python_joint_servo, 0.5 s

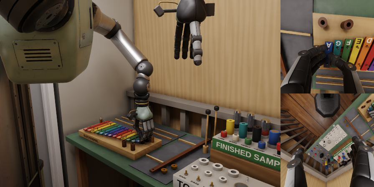R joints 132 18 -105 117 -70 35 100, 410 -33 466, 0 0 -100, 0 100 0, 126, tips 0 -75 145, 23 74 147, 0 74 147, -23 74 147. L joints 67 78 -114 119 -49 -25 77, 295 385 66, 0 -1 -100, -70 72 0, 3, tips 0 11 145, 23 -10 147, 0 -10 147, -23 -10 147. Torso joints 912. Base. Camera 251 -706 531, 3 97 -24, 100 -4 -3
right.servo_j([2.305, 0.319, -1.829, 2.040, -1.228, 0.611, 1.738])
right.gripper.move(0.126)
right.move_thumb(0.000, -0.075, 0.145)
right.move_index(0.023, 0.074, 0.147)
right.move_middle(0.000, 0.074, 0.147)
right.move_ring(-0.023, 0.074, 0.147)
left.servo_j([1.162, 1.360, -1.981, 2.076, -0.854, -0.431, 1.340])
left.gripper.move(0.003)
left.move_thumb(0.000, 0.011, 0.145)
left.move_index(0.023, -0.010, 0.147)
left.move_middle(0.000, -0.010, 0.147)
left.move_ring(-0.023, -0.010, 0.147)
torso.move(0.912)
base.move(0.000, 0.000, 0.000)

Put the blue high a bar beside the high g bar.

left.servo_j([1.151, 1.352, -1.985, 2.064, -0.838, -0.433, 1.332])
left.gripper.move(0.000)
left.move_thumb(0.000, 0.003, 0.141)
left.move_index(0.023, -0.005, 0.145)
left.move_middle(0.000, -0.005, 0.145)
left.move_ring(-0.023, -0.004, 0.145)
